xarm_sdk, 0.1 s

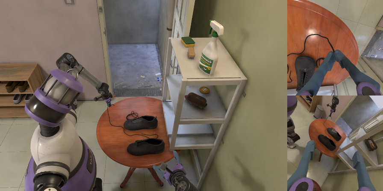R 535 -112 448, -16 89 -43, 87 33 36, 100. L 255 621 144, 11 19 -98, -40 91 13, 0. Camera 347 -615 1322, 11 74 -66, 99 -14 2
right.set_servo_cartesian([535.2, -112.0, 448.5, 140.1, -55.6, 145.5])
right.set_gripper_position(850)
left.set_servo_cartesian([254.7, 621.3, 144.1, 172.3, 10.1, -157.6])
left.set_gripper_position(0)

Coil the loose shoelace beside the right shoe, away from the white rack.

right.set_servo_cartesian([535.2, -111.9, 448.4, 140.1, -55.6, 145.5])
left.set_servo_cartesian([267.0, 659.6, 110.1, 173.0, 12.0, -150.0])
left.set_gripper_position(7)
